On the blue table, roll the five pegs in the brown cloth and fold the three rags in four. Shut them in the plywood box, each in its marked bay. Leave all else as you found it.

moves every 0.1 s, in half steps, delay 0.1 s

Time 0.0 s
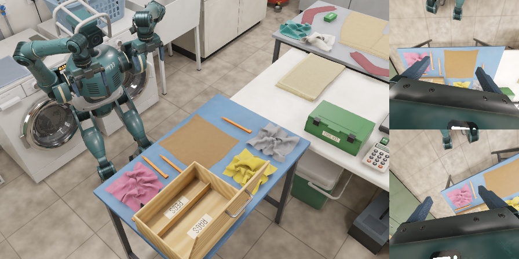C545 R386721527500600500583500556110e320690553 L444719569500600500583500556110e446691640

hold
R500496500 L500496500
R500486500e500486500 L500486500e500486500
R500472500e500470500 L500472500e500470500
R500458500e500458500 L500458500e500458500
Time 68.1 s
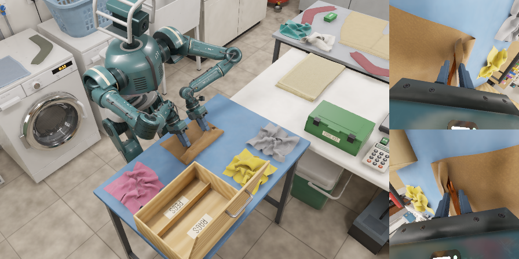C545 R480812529543582461439558554027e445733485 L504812556543582462561443445027e539745618

R488476511 L488476511
R490480509 L490480509
R493484508 L494486506
R497490503 L496492505
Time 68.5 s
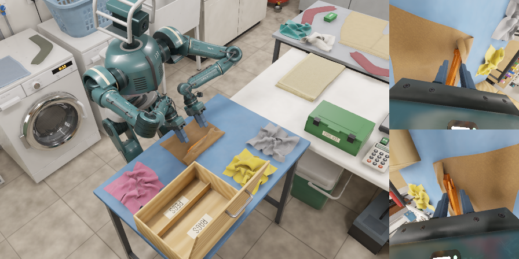C545 R478807532543582461439558554028e446731485 L502807558543582462561443445028e540743618

R497496501500500500503 L497496501500500500503
hold
hold
hold
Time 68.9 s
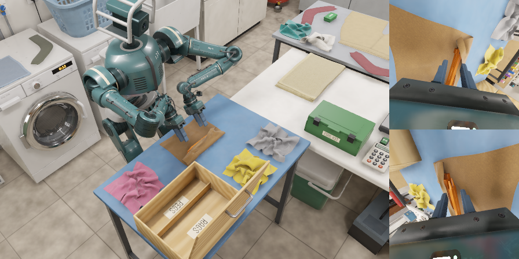C545 R478806532543582461439558554031e446731485 L502806558543582462561443445031e540743618

hold
R503500497504500506503 L501500496505500504503
R507500492508500509513 L503500491508500507513
R511500485514500515500 L508500482514500513500
R515500480519500519511 L510500476518500521512
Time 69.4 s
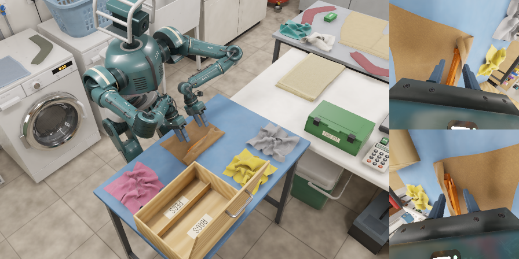C545 R478806531539585464437553556044e445730484 L502807557540585465563447443044e540742618

R518498479524500523500e463476466 L510496472521500524500e504482501
R519496477525500525512 L510496472523500525512e505466487
R519496477525500525500 L510498472523500525500
R519498477524500523507 L510498470521498524506
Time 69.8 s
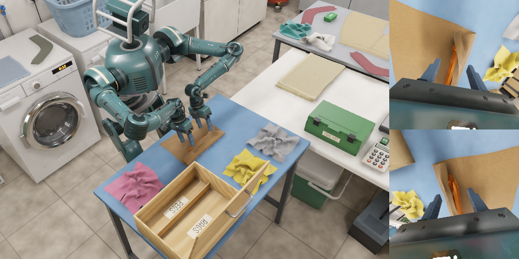C545 R482806526523595478429532563065e438726477 L504806551525595479570468437065e541737616

R518506479519500519500 L508506475518498523500
R514518484514500513500 L508516482513500517500
R510530489 L506530487
R507536492503500503500 L504538493
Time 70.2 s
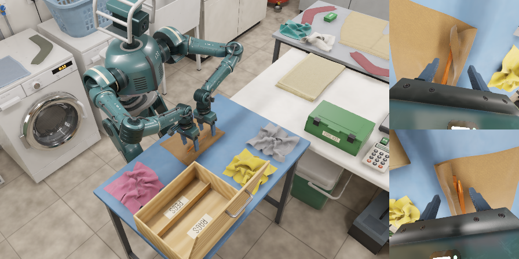C545 R485808522510599491426514566069e434727474 L506808546511599491574486434070e540735613

R503532497 L503534499
R501522498 L502522501500500500500
R500510500
R500504500
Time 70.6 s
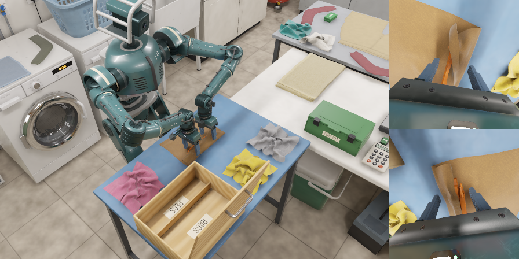C545 R486814521509599491426513566069e434731475 L507814546511599491574486434070e540738611

L500500500
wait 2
R499500502 L497500501
R497500503 L497500503
R494500506 L494500506
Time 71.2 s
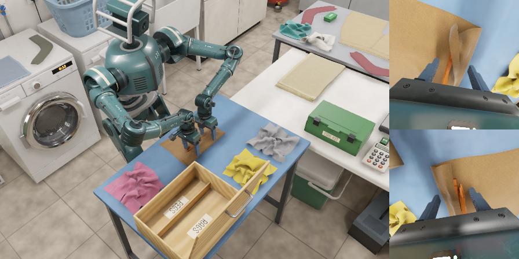C545 R486814522510599491426513566069e434731475 L507814546511599491574486434070e540738611

R491500508 L493500508
R490500509 L491500508
R490500509 L491500508
R491500508 L491500508
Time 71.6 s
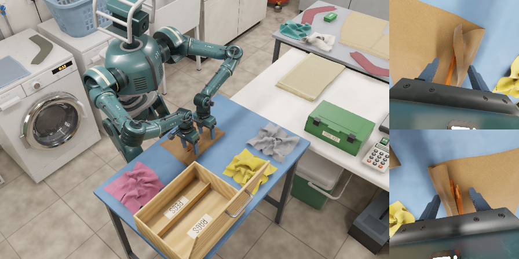C545 R484814523510599491426513566069e434731475 L505814547511599491574486434070e540739612

R491500508498500499500e504490501 L491500508
R491498508e502494501 L491500508
R490498509e502496501 L493500508
R491500508 L493500508
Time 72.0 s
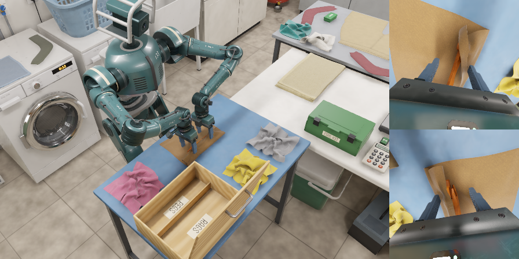C545 R482814525510599490426514566069e435730475 L503814549511599491574486434070e540739612

R491502508500498500500 L491502508
R491500508 L491500508
R490500509 L491500508
R490500509 L491500508
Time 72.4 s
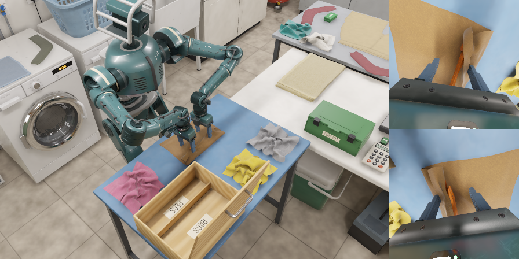C545 R480814527511599491426514566070e435730475 L501814551511599491574486434070e540739613

R491500508 L492500506
R494500504 L494500506
R497500503 L497500503
hold
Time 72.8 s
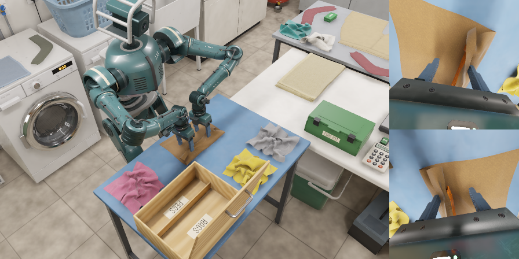C545 R479814528511599491426514566070e435731475 L500814552511599491574486434070e540740613

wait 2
R497500501 L497500501
R494500504 L494500504
R491500508 L491500508
R489502509 L490500509
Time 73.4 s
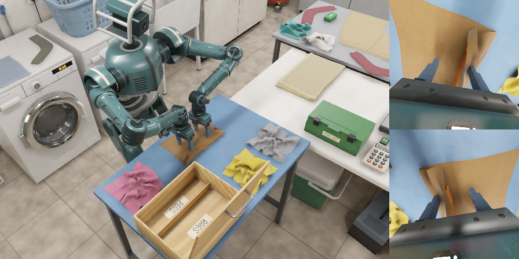C545 R478814528511599491426514566070e435731475 L499814552511599491574486434070e540740613

R488502511 L490500509
R488500511 L490500509
R488500511 L490500509
R488500511 L489500509
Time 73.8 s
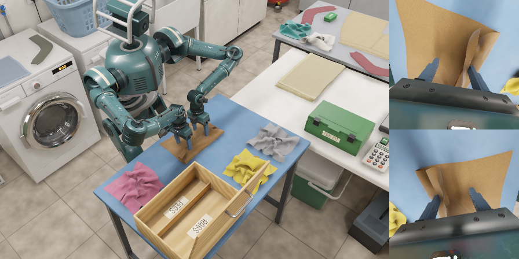C545 R476814530511599491426514566070e435731475 L497814554511599491574486434070e540740613

R489500509500502500500 L489500509e501496498
R489500509 L489500509
R489502509 L490502509
R490504509 L490504511
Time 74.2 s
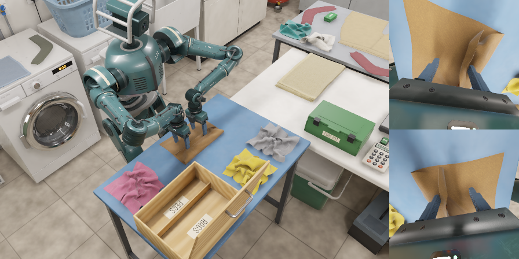C545 R474814532511599490426514566069e435732476 L495814556511599491574486434070e540740613

R490506509 L490506509
R490508509 L491508508
R491510508 L491510508
R491510508 L491510508
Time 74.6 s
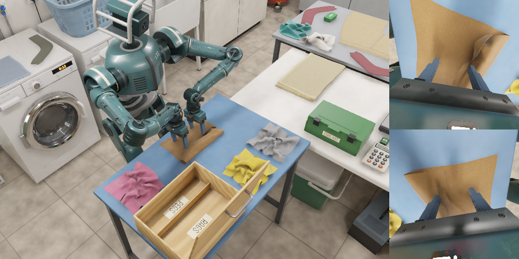C545 R471815534511599490426514566070e436733476 L493815558511599491574486434070e540741613

R494508506 L494508506
R496506505 L494506504
hold
hold
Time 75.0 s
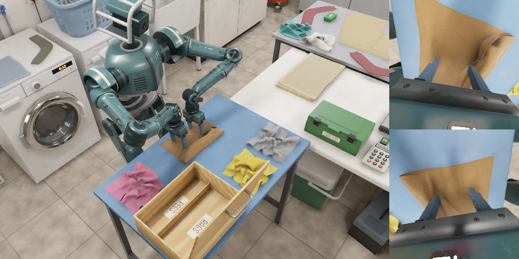C545 R470817536511599491426514566069e436734477 L492817559511599491574486434070e539743613

R500500500
hold
hold
R497496503 L499496504
R493494508500500500496 L495494509499500502496
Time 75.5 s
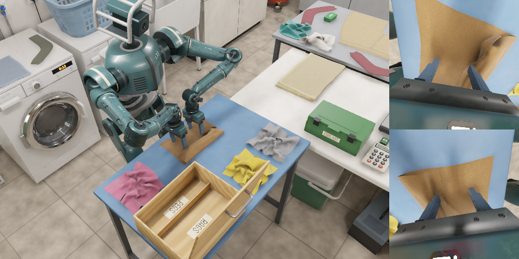C545 R470817536511599491426514566069e436735477 L492817559511599491574486434070e539743613

R487490514501500503500 L490490518
R480488521503500503485 L485488526501500503488
R476490526504500506500 L482490534505500504500
R475496530508500509485 L483496538508500507485
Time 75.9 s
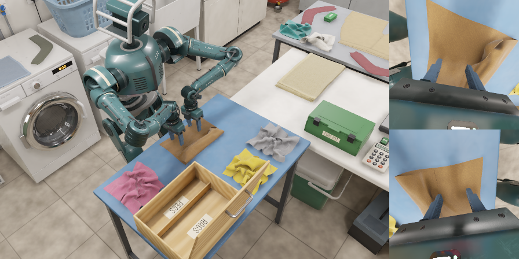C545 R467815539509599492426512566054e437734477 L489815563509599491574488434054e540743615

R476498532509500510500 L482500540509500510500
R476500532509500510487e508504507 L482502540509502511488
R478504528508500509500 L483504537508500509500
R480510523506498506500 L485508531506500506500
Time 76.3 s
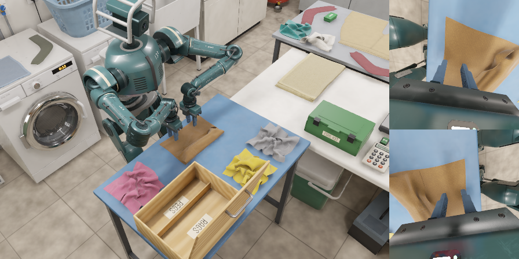C545 R462815546502600498426503567033e438736478 L485815572502600497574497433033e540743620

R487512514 L492512518
R494510506501500503500 L495512509501500503500
R499506502
L499502502
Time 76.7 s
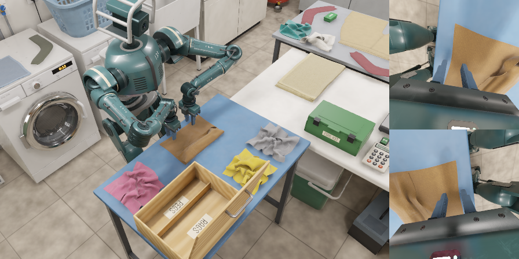C545 R459817548500600500425500567033e439738480 L483817575500600499575500433033e540744622

hold
hold
R503500499 L503500497
R506502496 L507502492
R509506492 L511504487
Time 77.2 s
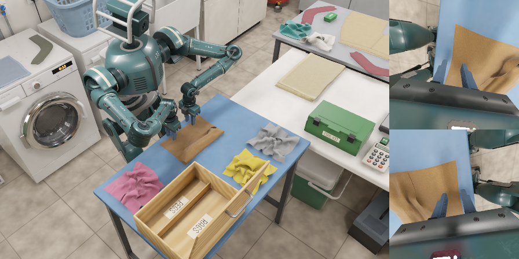C545 R459817548500600500425500567033e439738480 L484817575500600500575500433033e540744622

R510508491 L511508487
R507510492 L508510490
R503510497 L504510495
hold
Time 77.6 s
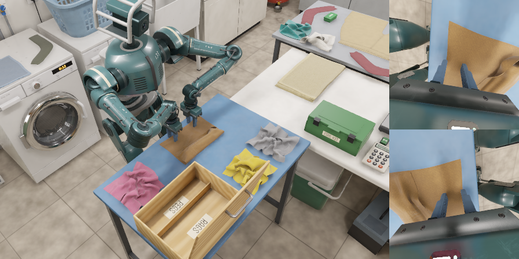C545 R461818546500600500425500567033e439738479 L486818573500600500575500433033e540744622

R500502500
hold
hold
L500502500
R500504500 L500504500
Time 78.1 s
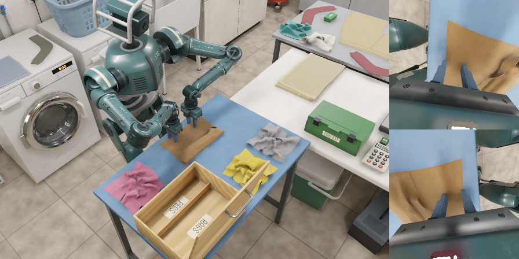C545 R461819546500600500425500567033e439739479 L486819573500600499575500433033e540745622

R500506500 L500506500
R500506500 L500506500500500500497
R500506500500500500497 L500506500500500500496
R500506500500500500509
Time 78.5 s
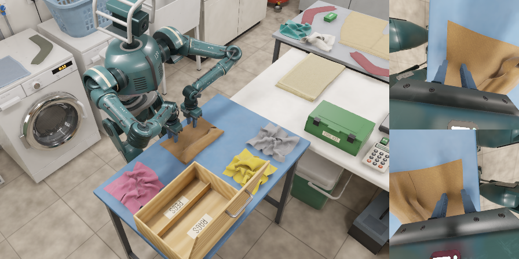C545 R461819546500600500425500566033e439739479 L486819573500600500574500433030e540745622

R501506498500500500496 L503506499500500500497
R503506497 L503504497
R504506495500500500490 L506504496500500500493
R506504494 L506504494
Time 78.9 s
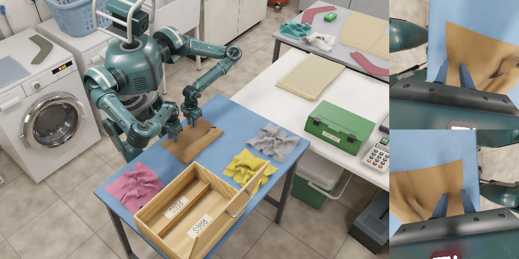C545 R461819546500600500425500566032e439739479 L486819572499600500574500433022e540745621

R506504494500500500490 L508506494500500500495
R506504494 L508506494
R506506496500500500490 L508504496498498499495
R506506494500500500490 L508504494
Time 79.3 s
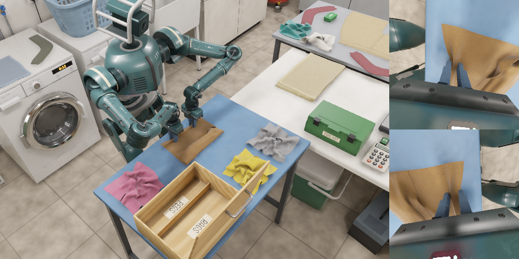C545 R462819546500600500425500566021e438739479 L487819572499600500574501433011e540745621

R506504494500500500490 L506504494500500500497
R504504493500502500494 L506504494
R506506494500502500494 L506506496
R506506496 L508506496
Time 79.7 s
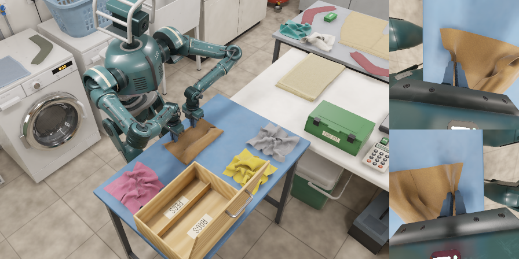C545 R463820545500600500425500567007e438739479 L488819571499600500574501433006e540744621

R506504496 L508504496
L506504496501500498495
hold
R501506498 L503506499
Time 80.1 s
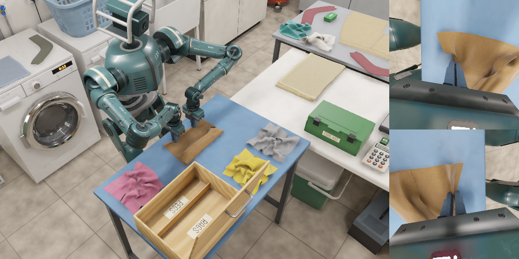C545 R464820544500600501426499567007e438739478 L488819570500600500574500433002e540744621

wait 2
R501504498 L503504499
L503502499498498499500
R503500499 L503500497
R505496498 L503496497
R505490498498498499500 L506490496
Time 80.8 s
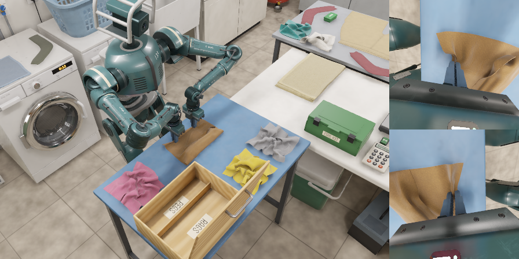C545 R464819544500600500426499567007e438738478 L488819570500600499575500433002e540744621

R505482498 L506482496
R506472496 L506472494
R509464492 L509464492
R512460489 L512460489
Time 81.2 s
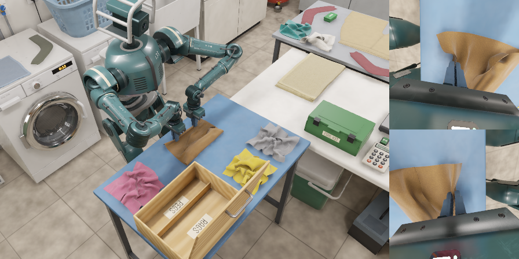C545 R465816543500600500425500566007e438736478 L490816569500600499575500434002e540742622

R515458488 L513460487
R518460485 L516460484
R518462483 L520462484
R522464480 L524464481
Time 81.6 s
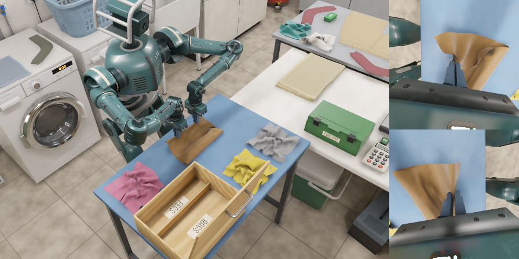C545 R468807541500600500425500566007e436731476 L492807567500600499575500433002e541737622

R524468479 L524468479
R527472476502500501500 L525472477502500501500
R527476476 L527476476501500503500
R530478474503500503500 L528478474503500503500
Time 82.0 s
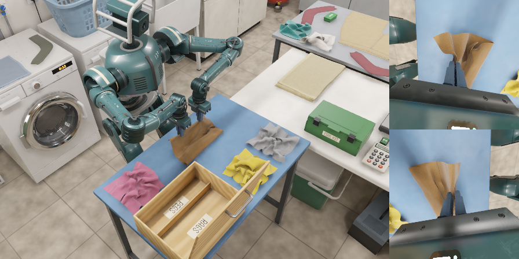C545 R473801536500600500425500566007e435727475 L497800562500600500575500434002e541733622

R531482472503502503500e497486497 L531482472503500503500e502492494
R531486471504502506500 L531486471505500504500e501484485
R531490471504500506500 L533492471504500506500
R533496471506500506500 L533496471506500506500
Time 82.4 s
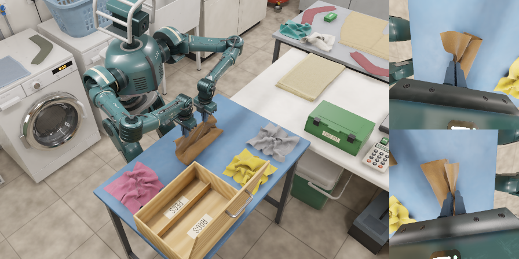C545 R479797531497600503426496567006e433724474 L504797557497600502575504434002e542730620

R532502473506500506500 L531500472506500506500
R532506473508500507500 L531506472508500509500
R531510472508500507500 L531510472508500509500
R531514472508500509500 L531514472508500509500
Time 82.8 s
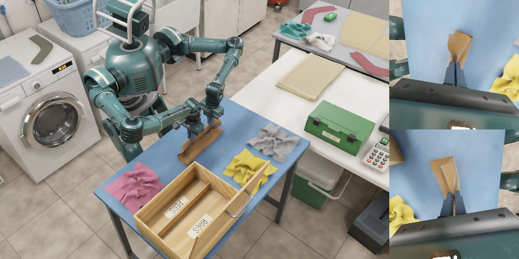C545 R486797525492599507426489566006e434726474 L510796551491599507574511434002e541730616

R527518476508500509500 L527518476508500509500
R525524477508500509500e513514511 L525524477508500509500
R524528479508500507500 L524530479508500509500
R522532480508500507500 L521534482508500507500
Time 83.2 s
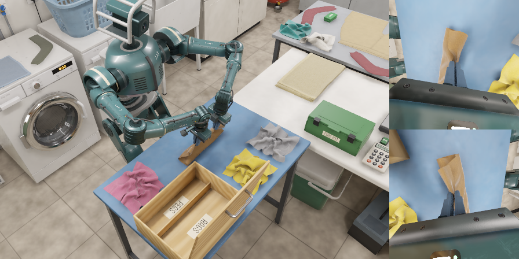C545 R492800520485598513427480565005e436730476 L516800546484598513573520435002e540733611

R518536483508500509490 L518536485508500509500
R515536486508500509500 L513536486508500509500
R511536491508500509500 L512536489509500510500
R506528494506500506500 L506528494508500507500
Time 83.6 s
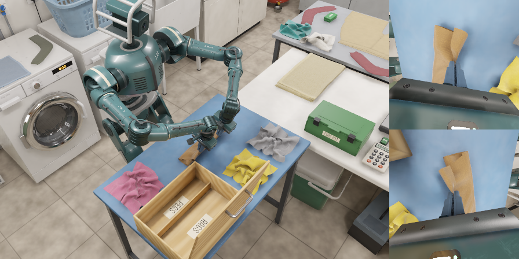C545 R496807516478596519428471564002e440736480 L520807542478596518572528436002e539737605

R505520498505500504500 L503518497
R503508497501500503500 L503508499501500503500
hold
hold
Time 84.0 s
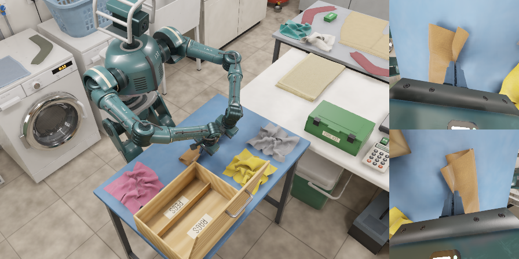C545 R497812515475594523430466563002e442739482 L521812541475594522570533437002e537740602

hold
R500502500499500497500 L498502499499500497500
R500504500496500494500 L501504498496500494500
R503510499492500491500 L501508498492500491500
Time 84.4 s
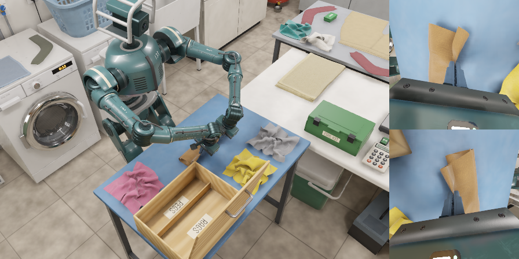C545 R497812515475594522430467563002e442739482 L521812541475594522571533437002e537740602

R505512498489500488500 L503512499489500488500
R503514497488500485500 L503514499488500485500e506492515
R503514497486500485500 L501514498486500485500
R503516497486500485500 L501514496486500485500
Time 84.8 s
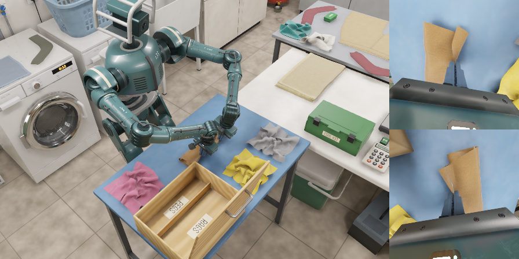C545 R498814515483597515427477564002e440739480 L521814541483597515573523435002e538740604

R503516499484500484500e496490494 L501516498486500485500
R503516499484500484500e496488494 L503514499486500485500
R503512499488500485500 L500512500486500485500
R500510500491502489500 L500510500489500488500
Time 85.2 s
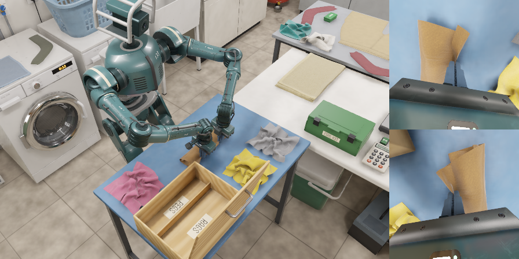C545 R498817515494600505425492566002e439737479 L522817540494600505574508434002e539739608

R498508499494502492500
R499508497497500497500 L501504498497500497500
hold
hold
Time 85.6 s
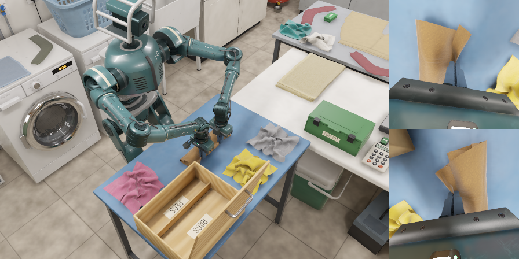C545 R499818515501600501425500567002e438736478 L522818540500600500575500434002e539740609

hold
R499508497497500501510 L503500499500500500510
R499508496497500501508 L505500498501500498508
R502508494497500501500 L506500496
